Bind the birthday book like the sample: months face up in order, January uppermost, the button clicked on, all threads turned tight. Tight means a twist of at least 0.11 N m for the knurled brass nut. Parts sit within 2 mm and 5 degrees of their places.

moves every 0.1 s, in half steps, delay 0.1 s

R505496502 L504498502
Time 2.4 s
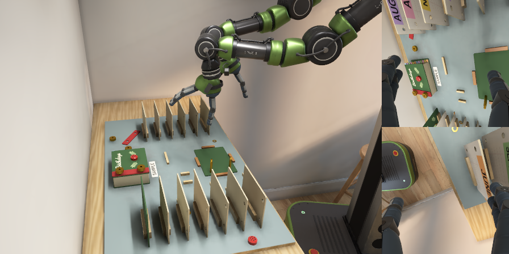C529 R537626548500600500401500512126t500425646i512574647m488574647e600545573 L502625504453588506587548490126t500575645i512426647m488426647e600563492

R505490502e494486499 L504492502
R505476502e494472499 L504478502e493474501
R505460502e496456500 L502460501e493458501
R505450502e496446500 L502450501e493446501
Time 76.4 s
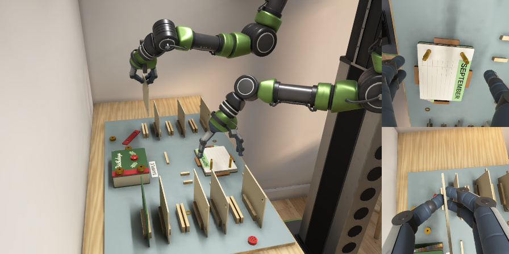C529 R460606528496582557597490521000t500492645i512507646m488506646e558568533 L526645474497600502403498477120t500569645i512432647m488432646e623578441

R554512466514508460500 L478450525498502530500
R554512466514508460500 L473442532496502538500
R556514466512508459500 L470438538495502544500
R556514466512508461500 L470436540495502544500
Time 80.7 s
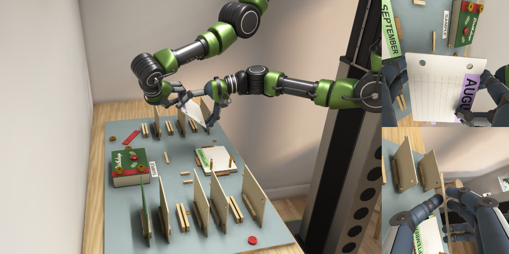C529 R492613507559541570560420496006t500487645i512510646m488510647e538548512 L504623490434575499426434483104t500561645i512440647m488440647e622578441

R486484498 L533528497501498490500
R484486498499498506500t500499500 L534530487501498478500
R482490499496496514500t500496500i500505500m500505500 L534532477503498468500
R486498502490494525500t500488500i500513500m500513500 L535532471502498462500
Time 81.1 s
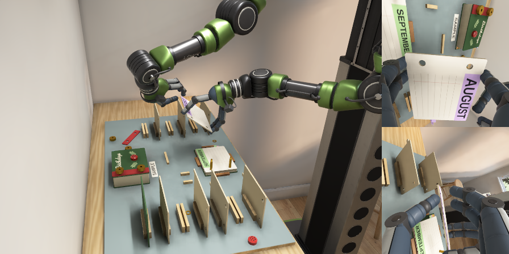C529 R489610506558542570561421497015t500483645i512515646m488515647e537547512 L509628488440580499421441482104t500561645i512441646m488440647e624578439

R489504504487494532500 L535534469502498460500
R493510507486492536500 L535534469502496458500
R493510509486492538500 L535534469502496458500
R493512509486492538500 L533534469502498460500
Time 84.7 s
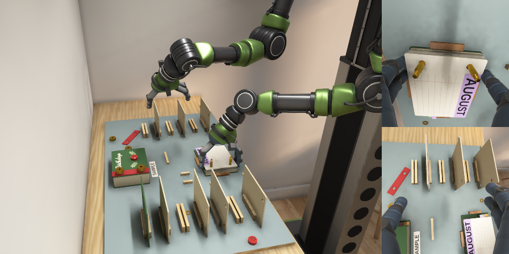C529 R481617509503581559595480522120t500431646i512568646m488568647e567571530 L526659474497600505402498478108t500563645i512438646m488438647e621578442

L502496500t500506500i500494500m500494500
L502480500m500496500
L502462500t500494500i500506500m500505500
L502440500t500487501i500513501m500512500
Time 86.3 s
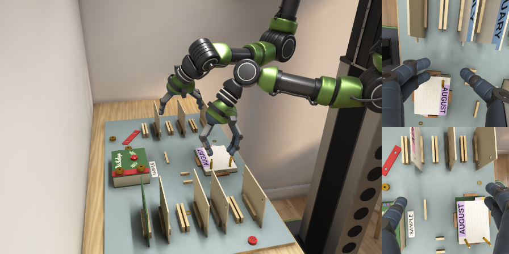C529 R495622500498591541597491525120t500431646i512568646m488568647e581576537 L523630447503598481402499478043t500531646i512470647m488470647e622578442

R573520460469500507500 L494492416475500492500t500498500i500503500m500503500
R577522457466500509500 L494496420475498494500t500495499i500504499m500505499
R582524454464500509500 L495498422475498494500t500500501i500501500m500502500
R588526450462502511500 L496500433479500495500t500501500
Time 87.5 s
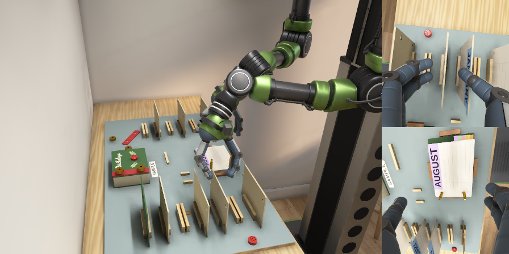C529 R524631481485599497596515522120t500431646i512568646m488568647e600577556 L520629420510589455403500478038t500528645i512473646m488474646e618578442

L502512500t500496500i500503500m500504500
L502528500i500504500
L502546500t500496500m500504500
L500552500t500496500i500504500m500504500
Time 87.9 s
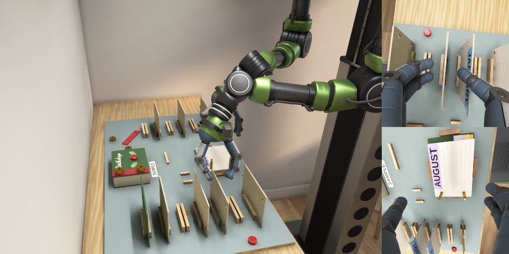C529 R524631481485599497596515522120t500431646i512568646m488568647e600577556 L520632420510589455403500478032t500525645i512476646m488477646e617578442

L500546500t500496500i500504500m500504500
L500534500t500496500i500504500m500504500
L502520500t500496500i500504500m500504500
Lt500496500i500504500m500504500
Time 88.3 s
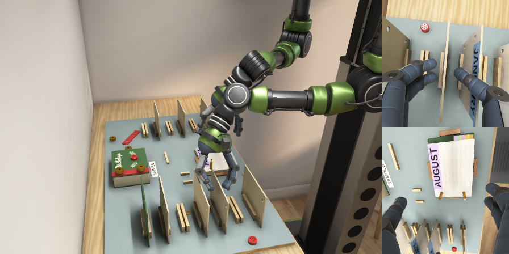C529 R524631481486599497596515522120t500431646i512568646m488568647e600577556 L519640420510589455403500477023t500521645i512480646m488481646e616578442

Lt500496500i500504500m500504500
Lt500496500i500504500m500504500
Lt500496500i500504500m500504500
Lt500496500i500504500m500504500
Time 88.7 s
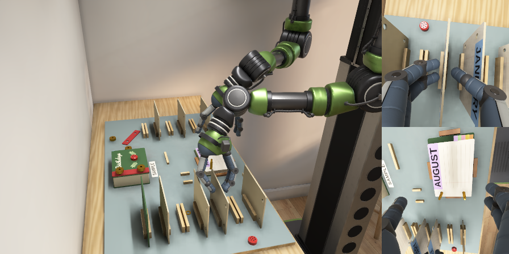C529 R524631481486599497596515522120t500431646i512568646m488568647e600577556 L520641420510589455403500477014t500516645i512484646m488485646e616578442

Lt500496500i500504500m500504500
Lt500496500i500504500m500504500
Lt500496500i500504500m500504500
Lt500496500i500504500m500505500
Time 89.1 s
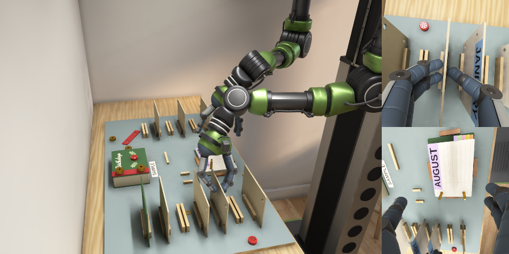C529 R524631481486599497596515522120t500431646i512568646m488568647e600577556 L520641420510589455403500478005t500512645i512489646m488490646e616578442

Lt500496500i500504500m500505500
L502496500t500498500i500504500m500502500
L502490500t500501500i500504500m500499500
L502482500t500495498i500502499m500504498
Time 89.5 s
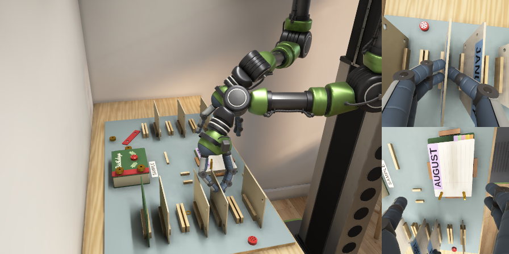C529 R524631481486599497596515522120t500431646i512568646m488568647e600577556 L520640420510589455403500478001t500510646i512492647m488492647e617578442

L502468500t500488494i500507496m500510495
L502452502t500481490i500512493m500515493
R502496498497500504500 L501430506t500482490i500513493m500515493
R501492496497500506500 L500410512
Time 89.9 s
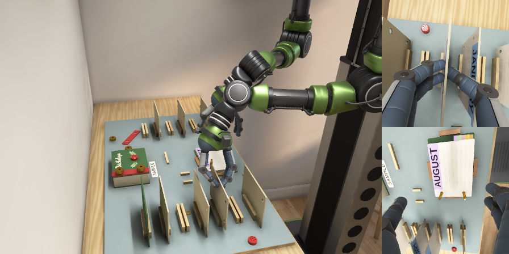C529 R524631481485599497596515522120t500431646i512568646m488568647e600577556 L520634420510589455403500478000t500508644i512493646m488493646e617578442

R499488492495500509500 L497392522i500513494
R500486488494500511500 L494384529t500484492
R498484486494500515500 L488384537499500494500
R496480483491500517500 L482396542500498486500
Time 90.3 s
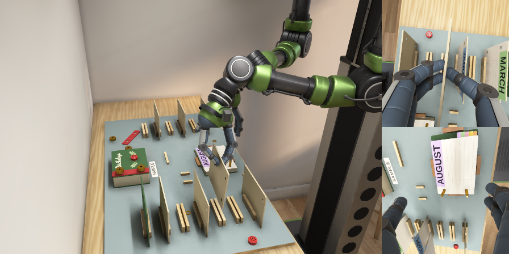C529 R523629479480598494595521522120t500431646i512568646m488568647e601577557 L519616424510589455403499478000t500507644i512493646m488493646e615578443

R495476479491500521500 L472432538502496474500
R496472475489500523500 L463470533503494464500
R496470473488500527500 L459496528504492458500
R495468469486500528500 L457506528505492456500
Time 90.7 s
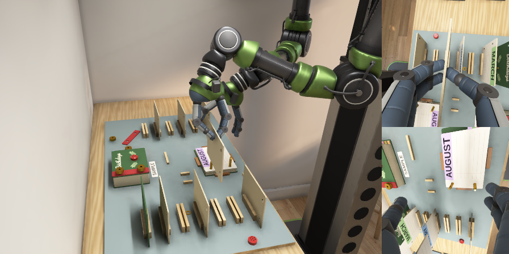C529 R522625475468594489592534520120t500431646i512568646m488568647e601577559 L514605430525586456404515476000t500507644i512493646m488493646e597575446

R495464463485500532500 L459508528505492456500
R499462453483500536500 L460508526505494456500
R508462430483500536500 L460508526505494456500
R516464407483500536500 L460510526505494456500
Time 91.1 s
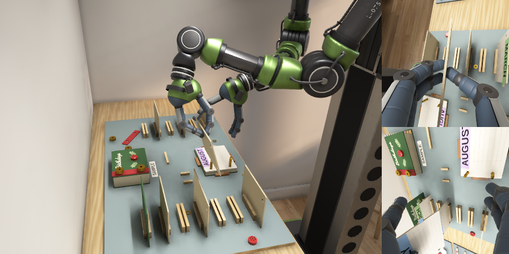C529 R520619468449584481583553516120t500431646i512568646m488568647e599577559 L507607435550577459413541472000t500507644i512493646m488493646e577567449

R523468386485500532500 L460510526505492456500
R522474378486500526500 L460510524506492458500
R502474379489500521500 L469508518505494466500
R478474388491500517500 L480506513504496474500
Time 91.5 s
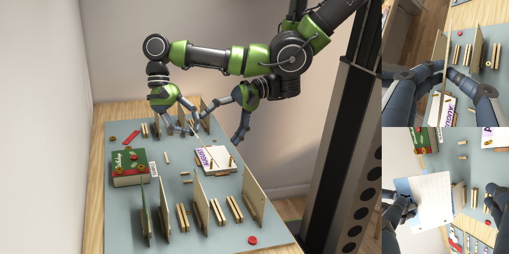C529 R523613448435571474571569510120t500431646i512568646m488568647e594578545 L500608440570561463429564470000t500507644i512493646m488493646e556552453

R465476412494500513500
R464482440
R476490470 L504500503
hold
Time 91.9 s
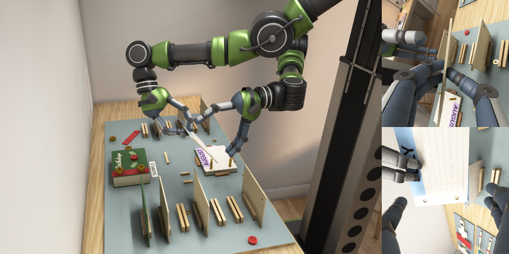C529 R516609433430566473566574508120t500431646i512568646m488568647e591576532 L498609441576555465435570470000t500507644i512493646m488493646e551546453

R498496500
hold
hold
R490512497499500504500
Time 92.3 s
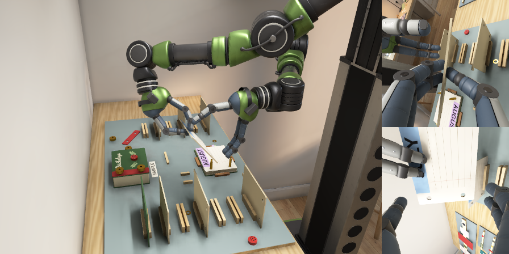C529 R515609433430565472566575508120t500431646i512568646m488568647e590576532 L498609442576555465435570470000t500507644i512493646m488493646e551546454

R479522493499502506500
R471528492499502506500
R473524490
R481518493 Li500514493m500515493
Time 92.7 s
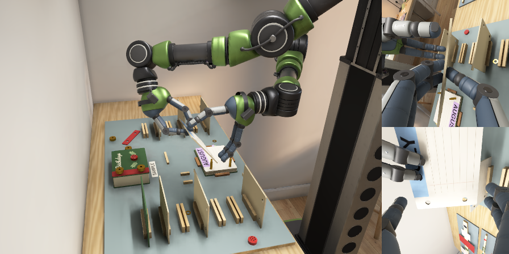C529 R511612431428563473564576507120t500431646i512568646m488568647e589575528 L498609441575555465435570470000t500507644i512493646m488493646e551546454

R488510496t500504500i500495500m500496500
R496504499t500511500i500494500m500489500
hold
R500500500t500504500i500495500m500496500
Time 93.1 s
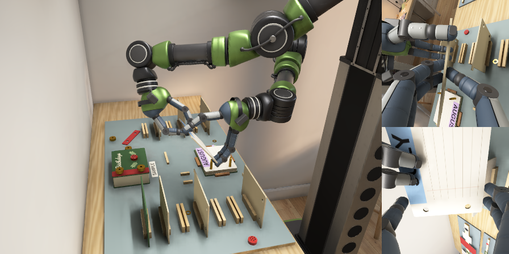C529 R509615430428563473564576507108t500437646i512563646m488562647e588575527 L498609441575555465435570470000t500507644i512493646m488493646e551546453

Ri500499500m500499500
Rt500507501i500494501m500494501
Rt500514502i500490502m500489502
Rt500518502i500486502m500485502
hold
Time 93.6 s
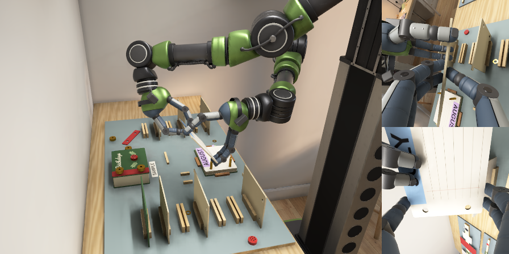C529 R509615430427563473564576507104t500439646i512561646m488561646e588575527 L498609441576555465435570470000t500507644i512493646m488493646e551546454

Rt500518502i500486502m500485502
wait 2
L502496500t500492497i500507497m500508497
Lt500501500i500501500m500501500
Lt500501500i500498500m500499500
R504500503 L500496500t500502500i500497500m500497500
R510508503 L496490499t500503499i500496499m500496499
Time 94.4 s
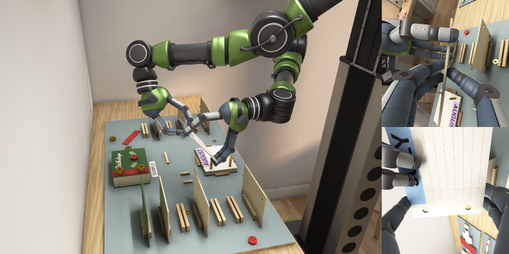C529 R509615430427563473564577507104t500440646i512561647m488561646e588575527 L498609441576555465435570470001t500510645i512491646m488491647e551546453

R518516505 L492486501t500505500i500495500m500493500
R523524511501500496500 L490482501t500506500i500495500
R525526522503500490500 L490482499t500504501i500496501
R522526542509498479500 L490482497500500502500
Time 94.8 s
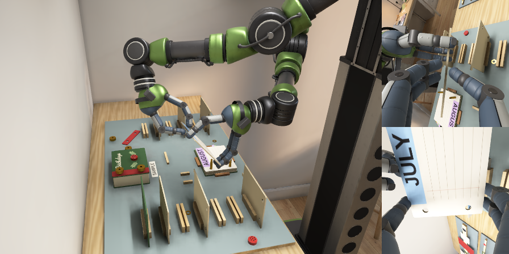C529 R512619432429565473566575507104t500440646i512561647m488561646e589575529 L496606441576555465435570470013t500515645i512486646m488485647e549544454

R519522560513498470500 L493484495499500504500t500505501i500495501m500495500
R516522571515498464500 L500494488500502512500t500513500i500487500m500487500
R517522575516498462500 L507506481499504518500m500488500
R517522575516500460500 L516516474498506526500t500509500
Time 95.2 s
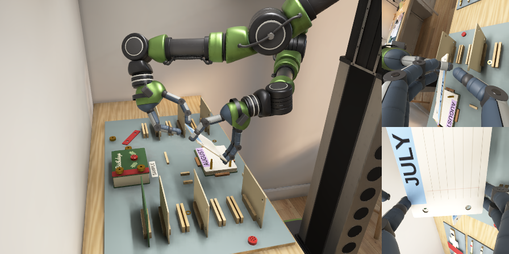C529 R515624444444580478579559514104t500440646i512561647m488561646e591577538 L494605439572560464431566470032t500525645i512476646m488476647e552548452

R518524571516500460500 L519520466500506530500
R518530569516498462500 L524524463499506534500
R520540570518498462500 L524526459499506536500
R520548568518498462500 L524526461498506538500
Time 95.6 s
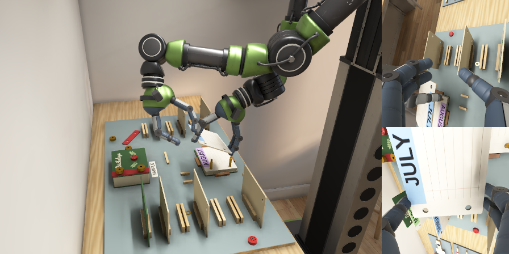C529 R519629456465593486591537519104t500440646i512561647m488560646e593578545 L497610433557573462418550473039t500529646i512473646m488472647e566560449

R522554568518500460500 L522526461498506538500
R523558566516500460500 L522526461498508538500
R523558564516498462500 L522526461499508536500
R518550553513498470500 L519522466498506530500
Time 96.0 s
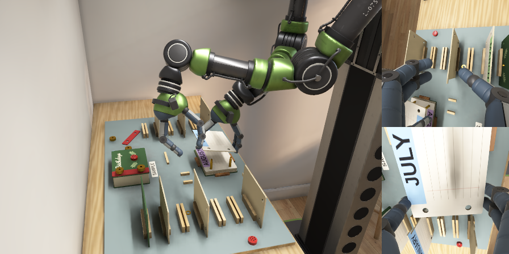C529 R523640468489599495597512522104t500440646i512561647m488560646e594578547 L500615426537584460407530477039t500529646i512472646m488472647e582570445

R514536539509498477500 L514514476499504522500
R509520522506500487500 L508508487
R504508511 L505502495499502506500
hold
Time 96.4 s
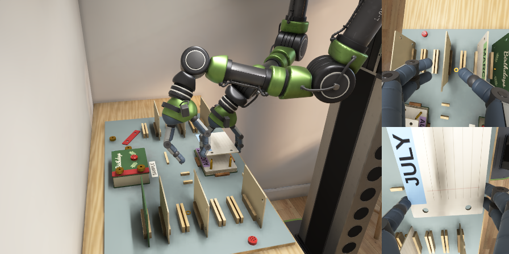C529 R526645473500600499597500523104t500440646i512561647m488560646e593578547 L501617422528587459404520478039t500529646i512472646m488472647e589572444

hold
hold
R502504500504500503500 Lt500508500i500491500m500492500
R502510500508500503500 Lt500517500i500483500m500483500
R502518500 Lt500524500i500476500m500476500
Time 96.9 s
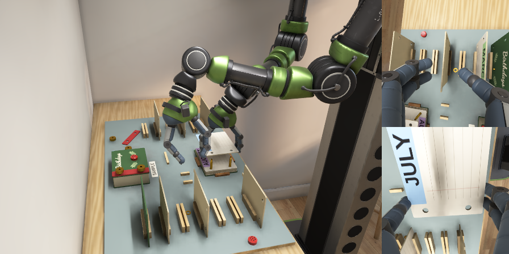C529 R525645473499600501597501523104t500440646i512561647m488560646e593578546 L501617422527587459404520479046t500532646i512469646m488469647e589573444

R502522500504500503500 Lt500527500i500473500m500473500
R502526500 Lt500522500i500474500m500474500
R502524500 Lt500517499m500482499
R502526500
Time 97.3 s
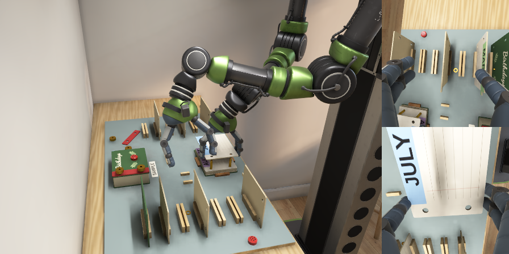C529 R526649473498600503597501523104t500440646i512561647m488560646e592578545 L501617422527587459404520479107t500562646i512438647m488438648e589573444

R502528500
R502530502 Lt500502500
R502530502
R502524500 Li500499500
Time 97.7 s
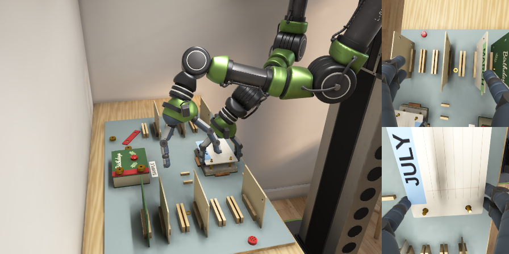C529 R525655473498600503597501523104t500440646i512561647m488560646e592577544 L501617422527587459404520479119t500569645i512433647m488432647e589573444

R502518500t500513501i500490501m500488501
R502510500t500504501i500497501m500496501
Rt500499500i500501500m500501500
Rt500498500i500502500m500502500
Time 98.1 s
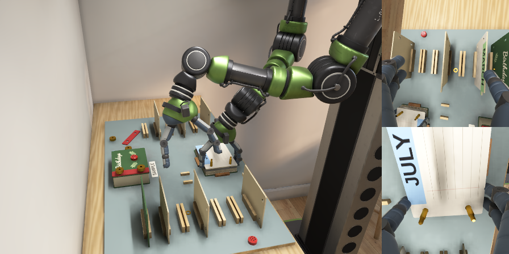C529 R526658473498600503597501523106t500439645i512562647m488561646e591577544 L501617422527587459404520479120t500569645i512432647m488432646e589573444

R500500500t500497500i500503500m500503500
Rt500496500i500504500m500504500
R502496500t500494500i500506500m500505500
R502474502i500503500
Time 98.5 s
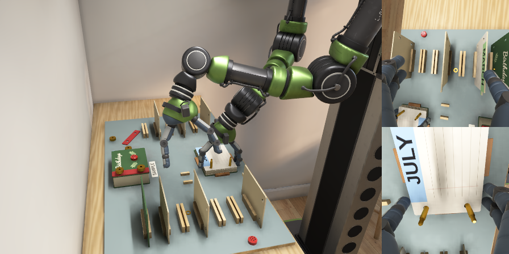C529 R525658473498600503597501523114t500435645i512566646m488565646e591577544 L501617422527587459404520479120t500569645i512432647m488432646e589573444

R502448502t500505500i500495500m500494500 L502500502
R501418508t500512500i500487500m500487500 L505500509502500502500
R501402520504500501500t500512500i500488500m500487500 L510502516503500505500
R497410550510500501500t500511500i500488500m500487500 L515504524505500507500
